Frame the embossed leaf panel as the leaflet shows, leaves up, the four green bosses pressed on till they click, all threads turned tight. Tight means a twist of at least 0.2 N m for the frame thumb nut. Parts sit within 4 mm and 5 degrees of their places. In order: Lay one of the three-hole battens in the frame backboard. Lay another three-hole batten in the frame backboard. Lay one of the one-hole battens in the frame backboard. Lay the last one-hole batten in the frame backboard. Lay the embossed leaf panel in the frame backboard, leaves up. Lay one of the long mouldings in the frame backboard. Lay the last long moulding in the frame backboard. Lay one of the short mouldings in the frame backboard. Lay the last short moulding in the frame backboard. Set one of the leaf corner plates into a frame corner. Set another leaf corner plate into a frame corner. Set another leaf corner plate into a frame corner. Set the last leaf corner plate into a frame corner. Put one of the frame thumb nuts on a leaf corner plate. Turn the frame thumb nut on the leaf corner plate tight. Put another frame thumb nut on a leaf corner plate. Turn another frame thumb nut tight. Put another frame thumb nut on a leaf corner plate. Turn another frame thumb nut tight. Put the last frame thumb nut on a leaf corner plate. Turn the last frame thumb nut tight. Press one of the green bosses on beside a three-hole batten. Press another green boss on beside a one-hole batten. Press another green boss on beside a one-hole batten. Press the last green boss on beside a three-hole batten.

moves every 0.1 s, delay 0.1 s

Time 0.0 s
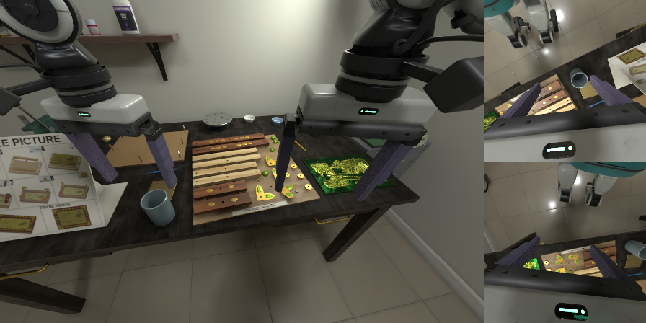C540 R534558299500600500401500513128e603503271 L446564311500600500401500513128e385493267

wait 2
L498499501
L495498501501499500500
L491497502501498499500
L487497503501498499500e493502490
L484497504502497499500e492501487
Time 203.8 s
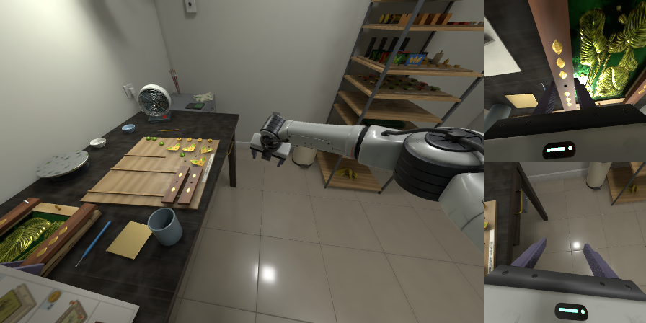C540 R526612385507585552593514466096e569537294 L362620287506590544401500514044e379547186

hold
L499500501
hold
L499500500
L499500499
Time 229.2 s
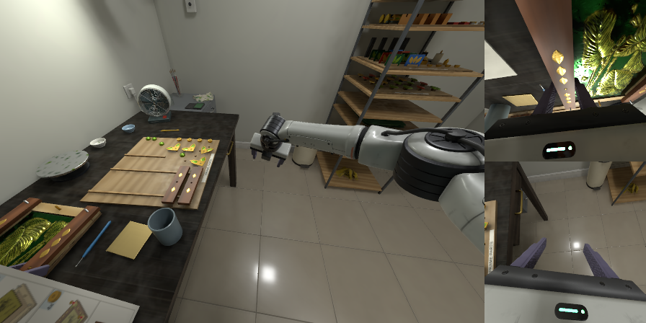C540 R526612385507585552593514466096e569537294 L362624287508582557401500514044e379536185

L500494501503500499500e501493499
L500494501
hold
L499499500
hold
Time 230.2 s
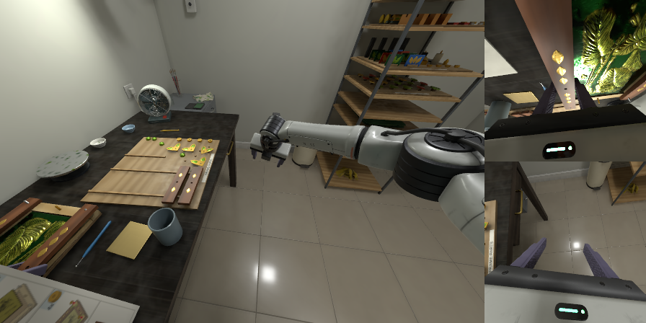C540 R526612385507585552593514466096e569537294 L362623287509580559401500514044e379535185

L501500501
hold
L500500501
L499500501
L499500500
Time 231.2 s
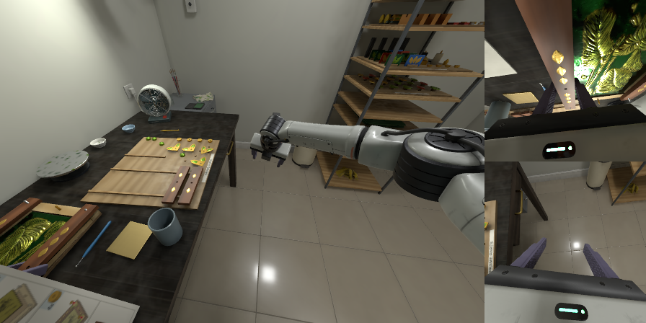C540 R526612385507585552593514466096e569537294 L362623288509581559401500514044e379535185

L501503500
L501504500
hold
hold
hold
L500495500
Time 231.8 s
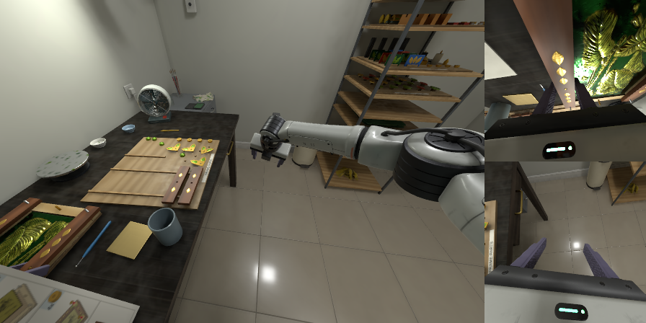C540 R526612385507585552593514466096e569537294 L362624288509581558401500514044e378535186

L500489500502500500500
L500483501
L500480501501500500500
L500480500
L499481501501500500500
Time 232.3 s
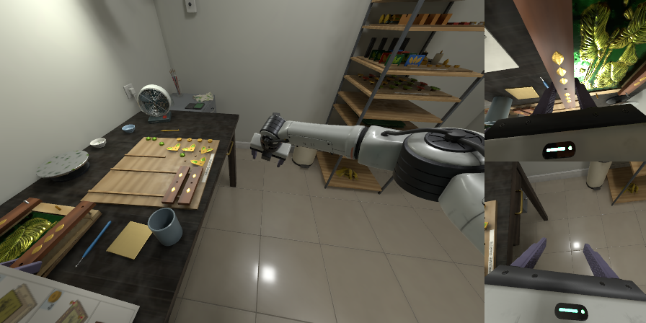C540 R526612385507585552593514466096e569537294 L362616288508580560401500514044e381532183

L493488507
L485494513
L481497516
L480498516501500500500
L482497515
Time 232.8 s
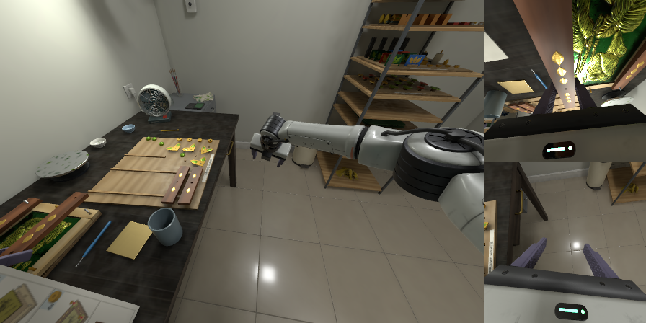C540 R526612385507585552593514466096e569537294 L355612293509580560401500515044e378533187

L485498512
L492499506
L498499502
hold
hold
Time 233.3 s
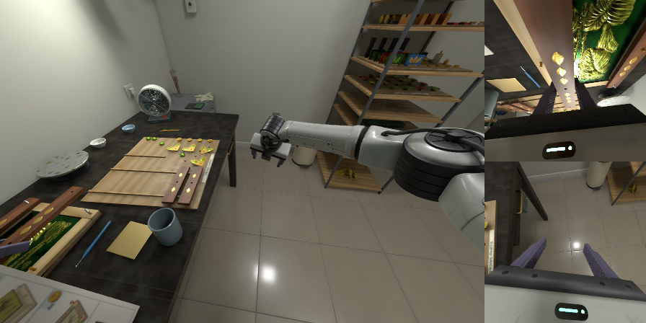C540 R526612385507585552593514466096e569537294 L350611298509579561401500514044e374535192

hold
L511502490
L522504480
L526506477
L524509479
L515511488
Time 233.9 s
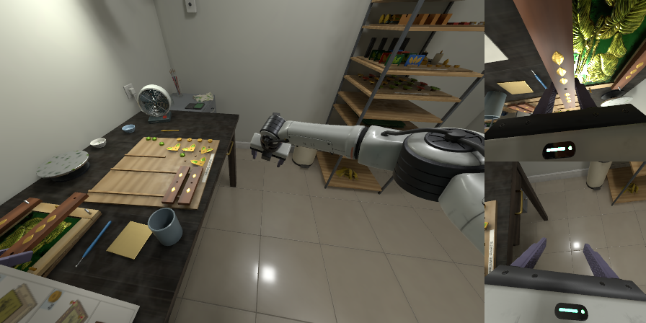C540 R526612385507585552593514466096e569537294 L359614290508579561401499514044e381533183

L505511496
L501509500
L500508500
L500509500
L500511500
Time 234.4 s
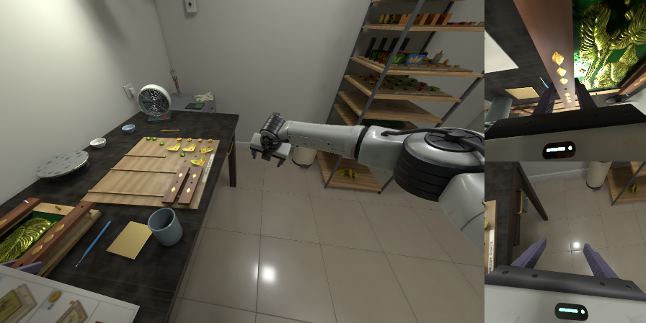C540 R526612385507585552593514466096e569537294 L362619288509579561401500514044e380535183

L499512500
L500511499e496498505
Le497495504
L500502500
hold
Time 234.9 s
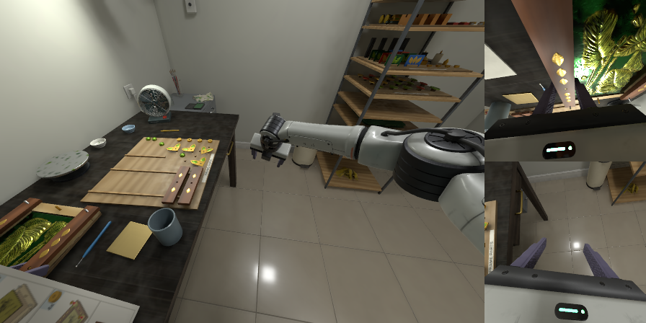C540 R526612385507585552593514466096e569537294 L362624288509580560401500514044e378534185

hold
L500498500
L500496500502500500500
L501493501
L501493501502500500500
L500497501
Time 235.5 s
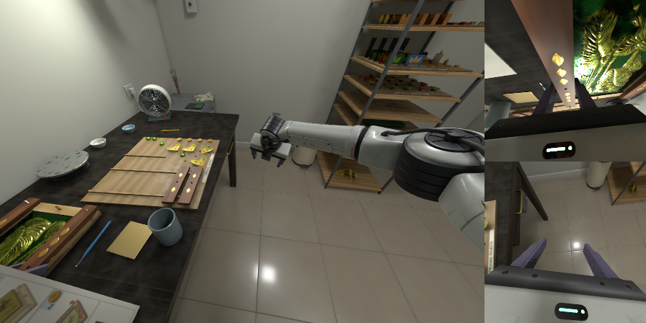C540 R526612385507585552593514466096e569537294 L362622288508578562401500514044e380534184

hold
L499501500
L500501499
hold
L501499499e499495502
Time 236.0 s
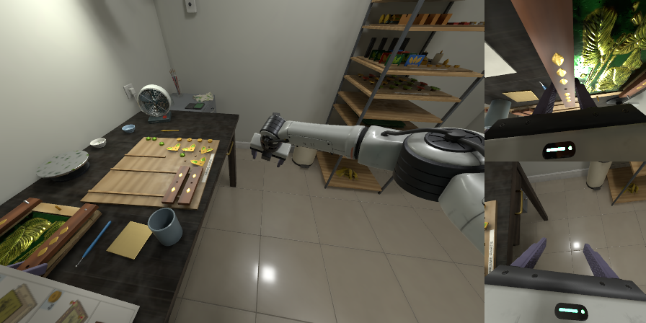C540 R526612385507585552593514466096e569537294 L362623288509578562401500514044e380535184

Le499493502
L502500500
L501501501e498498503
Le497496504
L500500501
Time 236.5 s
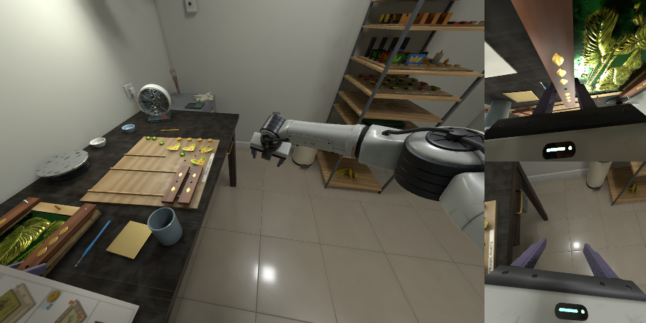C540 R526612385507585552593514466096e569537294 L362622288509578562401499514044e379532185

L499500501
hold
L499500500
L499500499
hold
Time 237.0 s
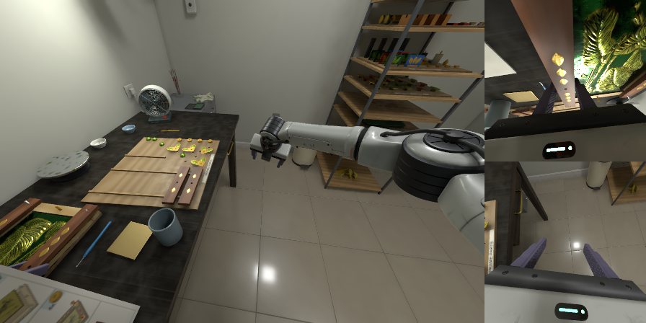C540 R526613385507585552593514466096e569537294 L362623288509578562401499514044e379533185

L500501499
L501501500
L501503500
L501503500
L500502500
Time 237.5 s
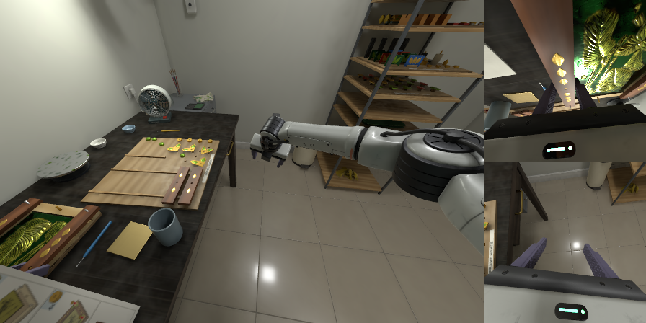C540 R526613385507585552593514466096e569537294 L362624288509578562401499514044e378533186

L500501500501500499500
hold
hold
L500498500
L500495500502500500500
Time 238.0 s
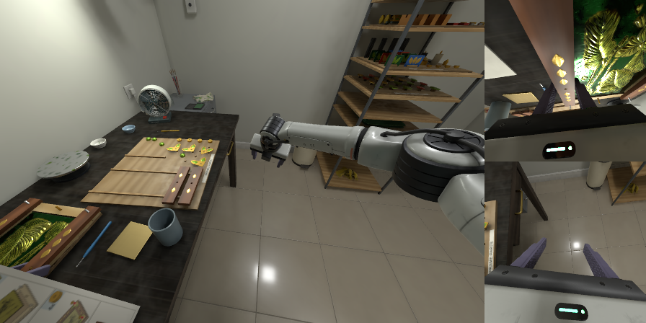C540 R526613385507585552593514466096e569537294 L362625288509578562401500514044e378533185

L500493501
L500494501502500500500
hold
L499500501
hold
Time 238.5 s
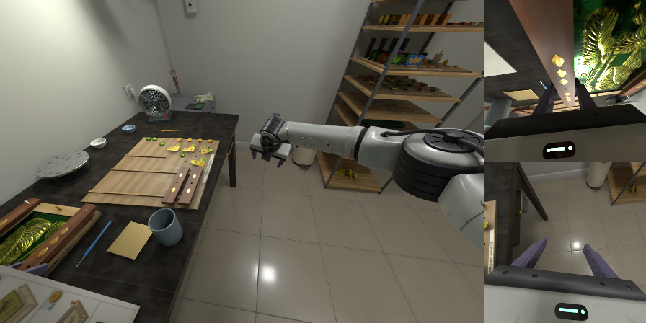C540 R526613385507585552593514466096e569537294 L362623288509577564401500514044e380535184

L501500501
hold
L502500500
L502500499
hold
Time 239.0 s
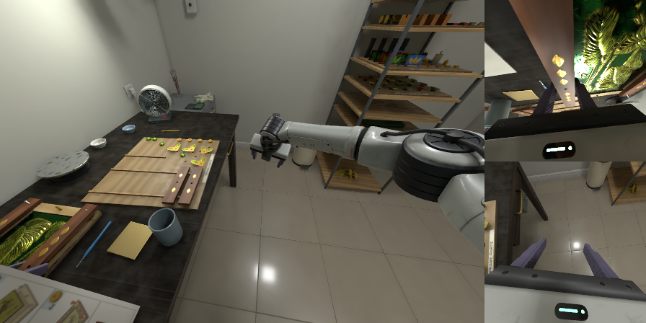C540 R526613385507585552593514466096e569537294 L362623288509576564401500514044e380534184

L500501498
hold
L499500499
L498500500
L498500501
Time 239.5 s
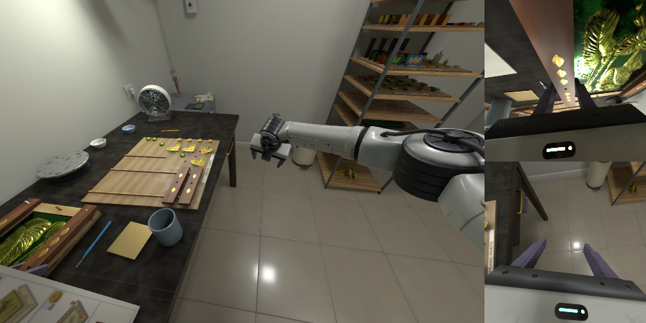C540 R526613385507585552593514466096e569537294 L362623288509576564401500515044e380535184

L499500502
L500500502
L501500501
hold
L501501499
L501503499
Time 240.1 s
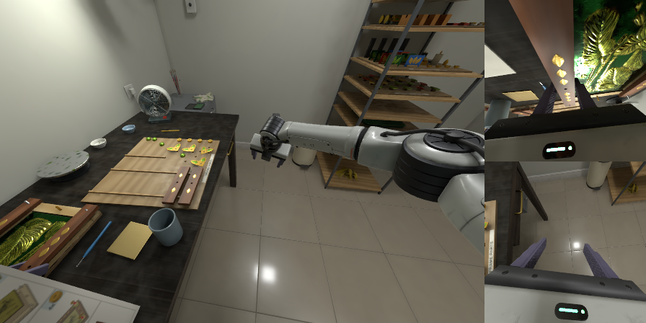C540 R526613385507585552593514466096e569537294 L362624288509577564401500514044e380535184

L500504500
L500503500
L500501500
hold
hold
L500498500
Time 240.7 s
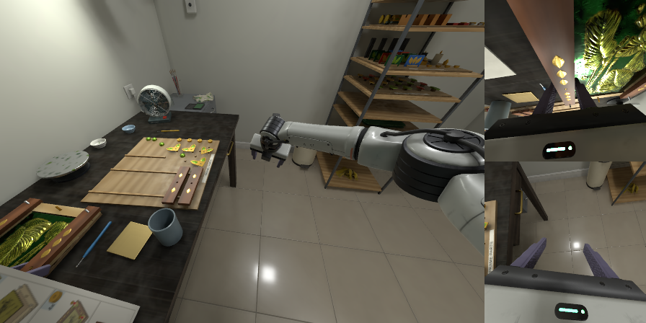C540 R526613385507585552593514466096e569537294 L362625288509577563401500514044e379535185

L500495500502500500500
L500493501
L500494501502500500500
hold
L499500500
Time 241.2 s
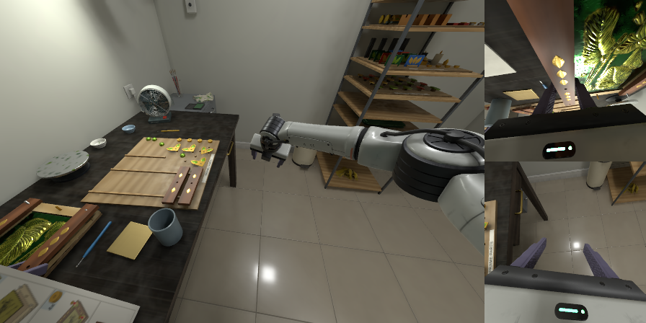C540 R526613385507585552593514466096e569537294 L362623288509575565401499514044e381536183

hold
L500500500
L501500499
Le499496502
L501500500
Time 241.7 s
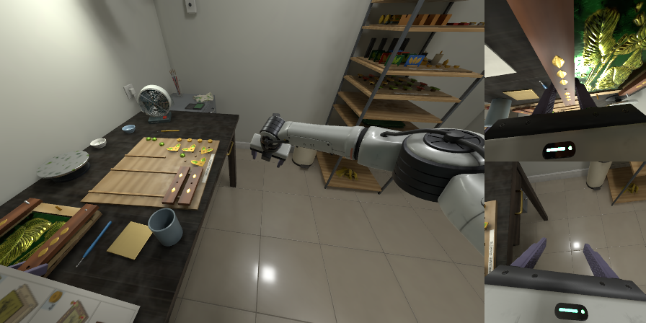C540 R526612385507585552593514466096e569537294 L362622288509575565401499514044e381535183

Le497493504
L501500501
hold
L500500501
L499500501
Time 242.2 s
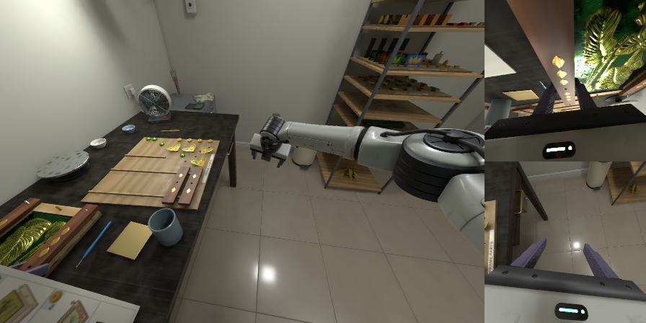C540 R526613385507585552593514466096e569537294 L362623288509575565401500514044e380534184

hold
L499500500
hold
L500500499
L500501499
L501502500
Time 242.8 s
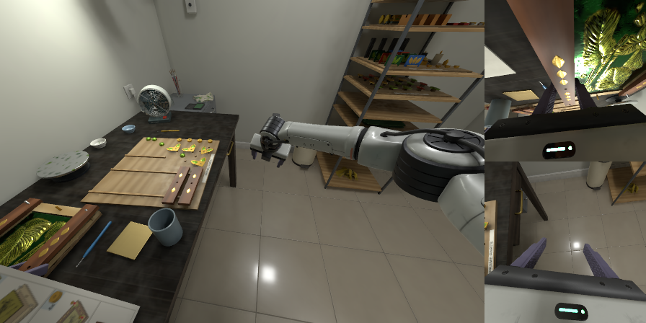C540 R526613385507585552593514466096e569537294 L362623288509575565401499514044e380534184

L500502500
L500503500
L500503500
hold
hold
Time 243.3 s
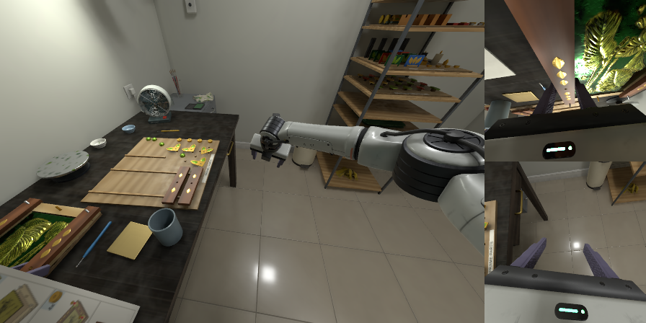C540 R526613385507585552593514466096e569537294 L362625288509576565401500514044e379534185

L501495501
L501489501
L500483500501500499500
L500480500501500499500
L500479500502500500500
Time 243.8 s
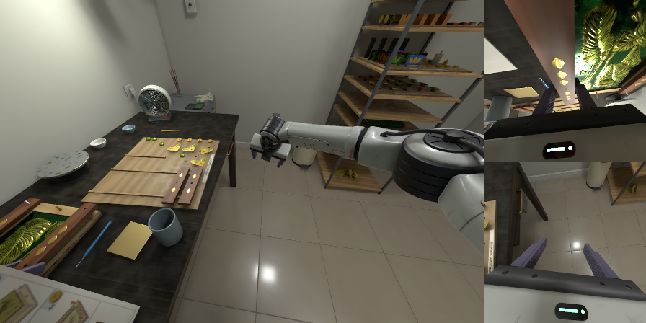C540 R526613385507585552593514466096e569537294 L362618288510575566401500514044e381532183

L499481501
L492487506
L485494512
L481497516
L480497516
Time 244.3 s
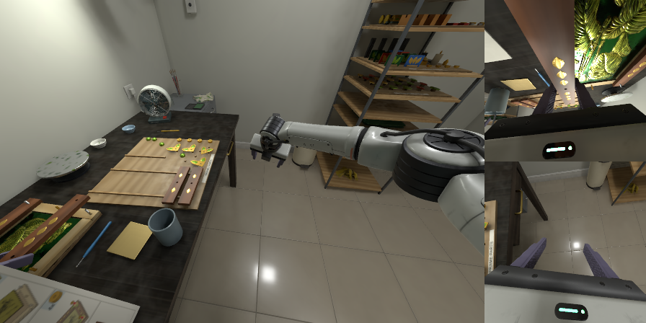C540 R526613385507585552593514466096e569537294 L357612293510574566401500515044e379532185

L482497514
L485498511
L492498506
hold
hold
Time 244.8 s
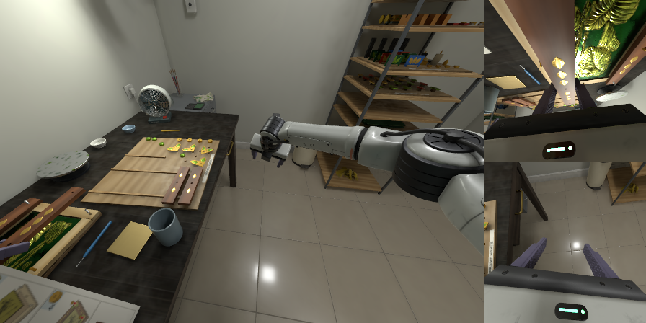C540 R526613385507585552593514466096e569537294 L350611297510574567401500515044e375534190

hold
hold
L508501494
L517503487
L524504481
L526505480
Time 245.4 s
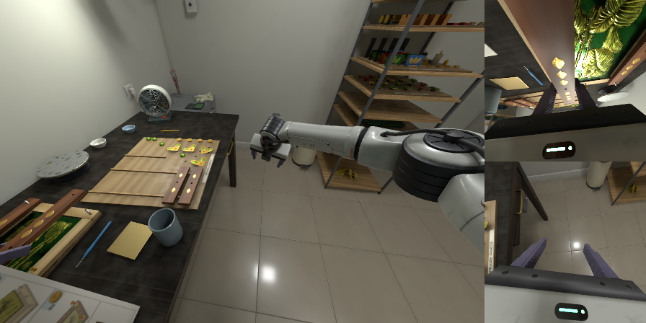C540 R526613385507585552593514466096e569537294 L355612294509574567401499514044e379532185

L519509486
L510513493
L503511498
L501507499
L501506499
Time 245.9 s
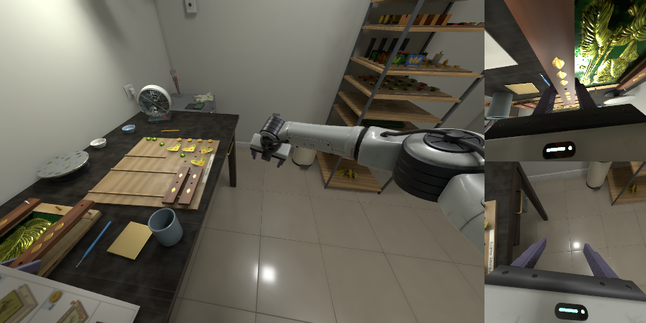C540 R526613385507585552593514466096e569537294 L362617288510574567401500514044e382533181

L500506500
L499508500
L500512499499500500500
L500516499e494500507
L500521499e494504507
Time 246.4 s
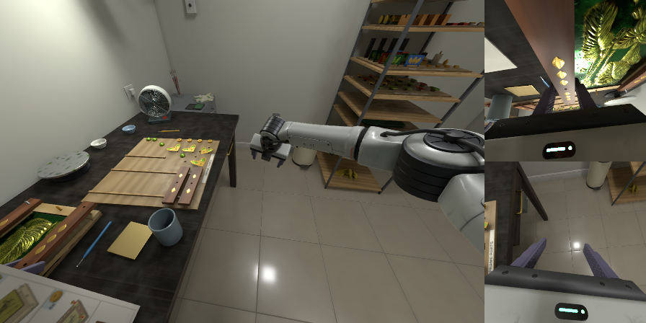C540 R526613385506585552593514466096e568537295 L362620289509573568401499515044e381536182

hold
L501504501
L501499500
hold
hold
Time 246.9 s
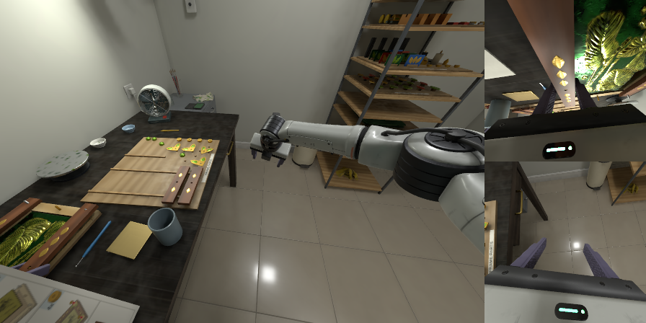C540 R526612385507585552593514466096e569537294 L362624288509574566401500514044e380536183

L500500499
L500501499500501500510
L500501499500501500508
hold
hold
hold
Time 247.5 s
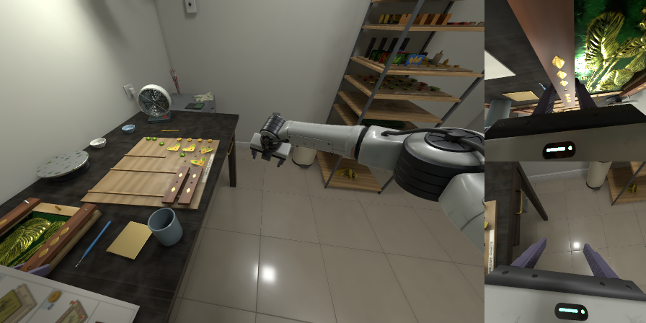C540 R526612385507585552593514466096e569537294 L362624288510574567401500515047e380536183

hold
hold
hold
L499500500496499500500
L499500500493499501500
L500500500493500501500
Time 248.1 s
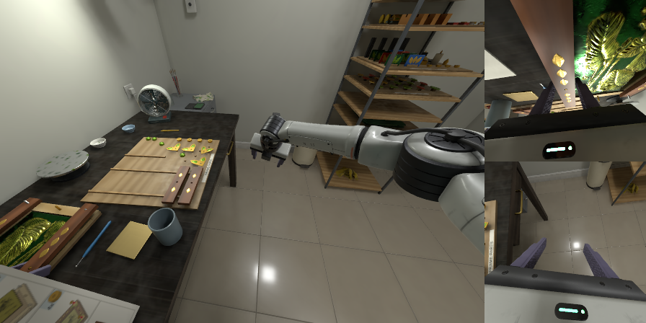C540 R526612385507585552593514466096e569537294 L362624288509577564401500514052e378531186

L500499500493500501500
L500499500493500501500
L500500500493500501500
L500500499492500501500
L500499499492500501500
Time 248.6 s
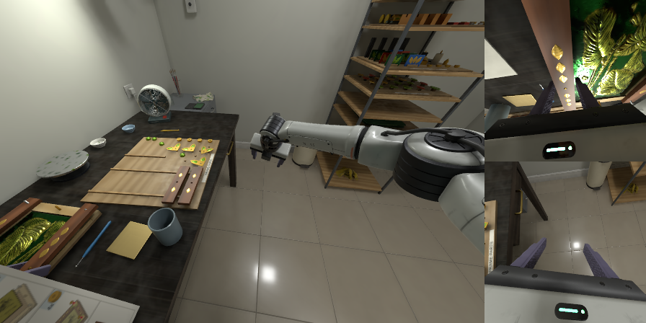C540 R526612385507585552593514466096e569537294 L362624288508585552401500514052e373520196

L500499500493500501500
L500499500493500501500
L500500500493500501500
L500500499493500501500
L500499499493500501500
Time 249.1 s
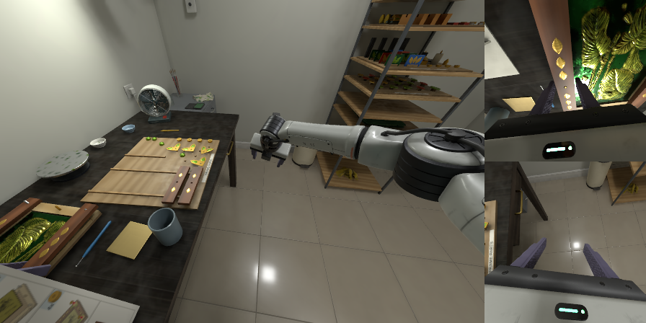C540 R526612385507585552593514466096e569537294 L362624287506591541401500514052e371514203

L500499499493500501500
L499499500493500502500
L499499500492500501500
L500499499492500501500
L501499499493500501500
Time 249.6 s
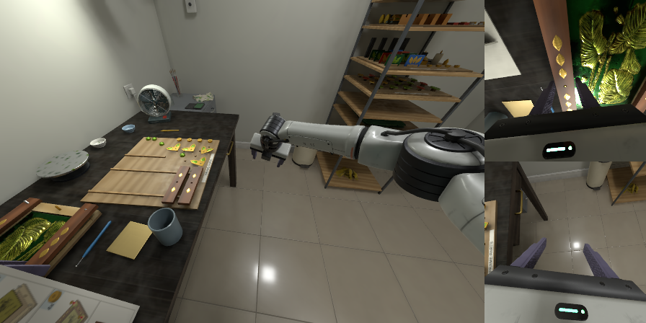C540 R526612385507585552593514466096e569537294 L362623287504596528401500514052e370511211

L500498499493500501500
L499498499493500501500
L500499499493500501500
L500499499492500501500
L500499500492500501500
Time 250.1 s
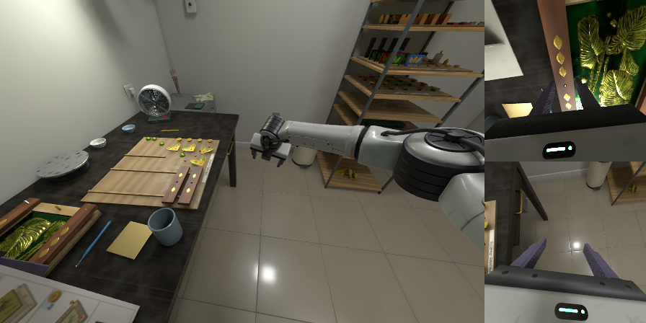C540 R526612385507585552593514466096e569537294 L362622286502599514401500514052e368511217

L500499500493500501500
hold
hold
hold
L500500500500500500460
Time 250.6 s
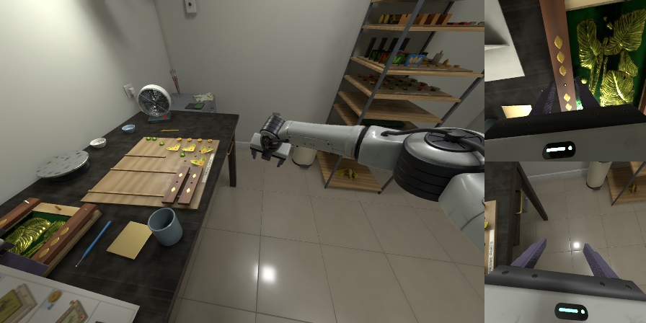C540 R526612385507585552593514466096e569537294 L362622286501600504401500514052e367512222

L500500500500500500460
L500500500500500500460
hold
L500500500500500500490
L500499500500500500490
L500499500500500500490
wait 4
L500498500499500500500
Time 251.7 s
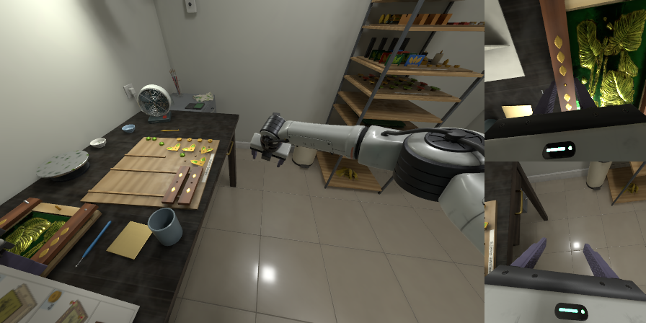C540 R526612385507585552593514466096e569537294 L362622286501600504401500514044e367512222

L500495500498500500500
L500494500497500501500
L500495500497500501500
L499498500
hold
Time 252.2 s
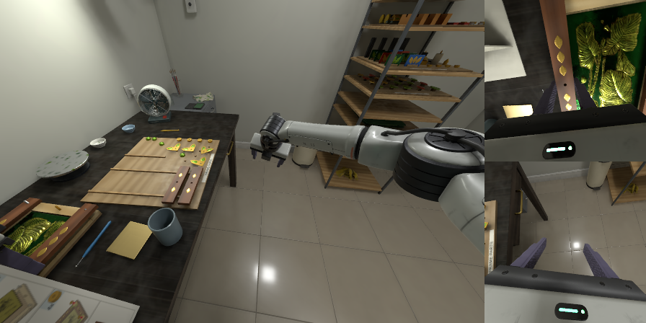C540 R526612385507585552593514466096e569537294 L362620286500600500401500514044e366512223

L499500499
hold
L500500499
L501500499
hold
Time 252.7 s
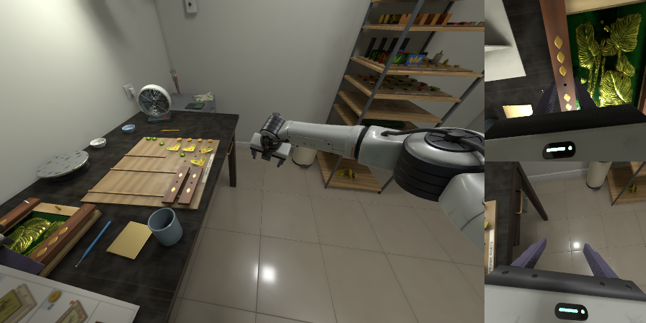C540 R526612385507585552593514466096e569537294 L362620286500600500401500514044e366512223

L502500500
hold
L501501501
L500501502
L499500501
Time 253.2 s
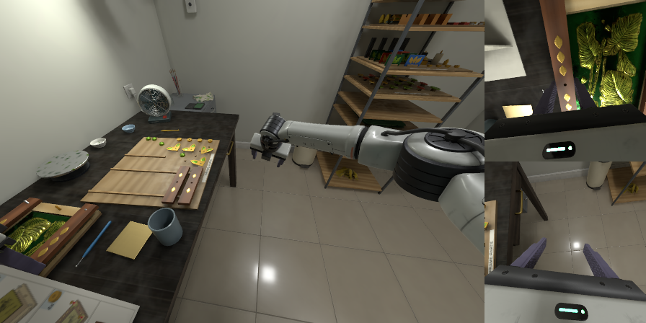C540 R526612385507585552593514466096e569537294 L362621286500600500401500514044e366512223

hold
L498500499
hold
L499500499
L500500500
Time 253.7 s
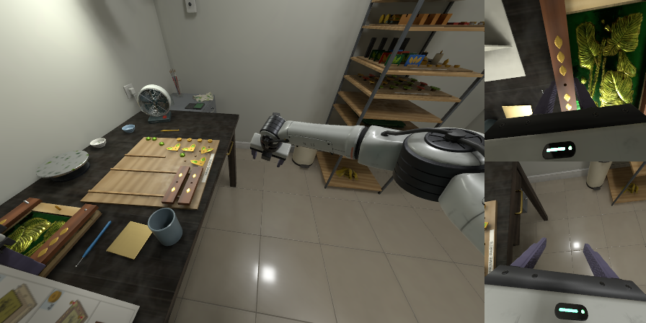C540 R526612385507585552593514466096e569537294 L362621286500600500401500514044e366512223

L501501500
L501502500
L500503500
L500502500
hold
